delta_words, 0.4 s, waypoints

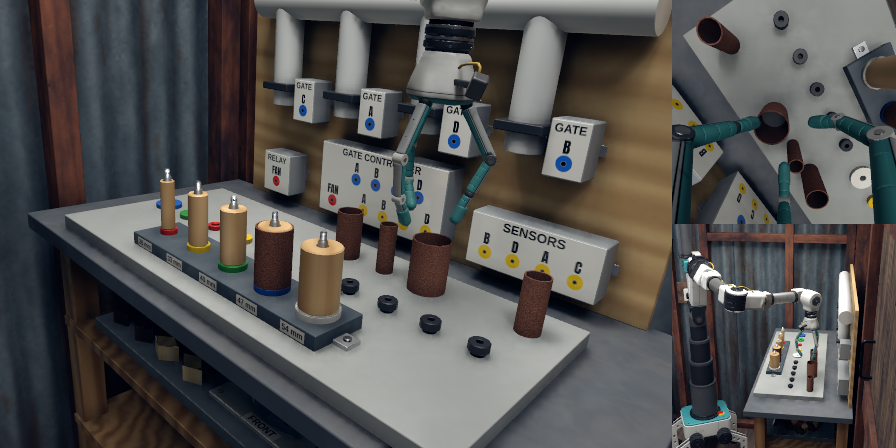R 133 206 678, -1 100 0, -97 -1 23, 67, tips 0 -40 199, 35 20 199, -34 20 199. Base. Camera 1196, 2 32 95, 100 -7 0

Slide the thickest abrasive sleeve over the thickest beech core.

R right 17 down 8 away 6 tipright 1 open 1t500500500i500500500m500500500 B500500500
